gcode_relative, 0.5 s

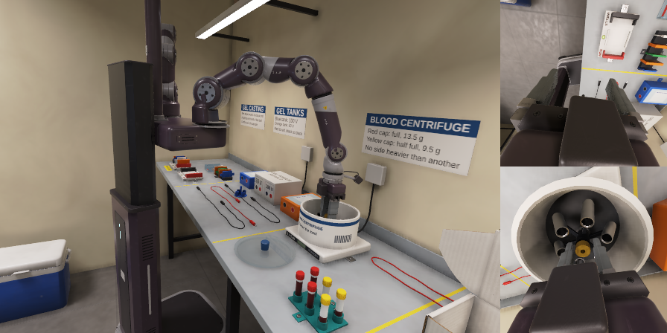R 323 -525 102, 0 0 -100, 44 90 0, 36. L 192 432 296, 0 -1 -100, 94 -34 0, 94. Base. Camera -461 -993 464, 65 73 -23, 76 -65 5

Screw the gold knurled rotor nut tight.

T1 G91 G1 X0.1 Y-0.6 Z-0.1 A0.1 B0.1 C59.8 S36.5
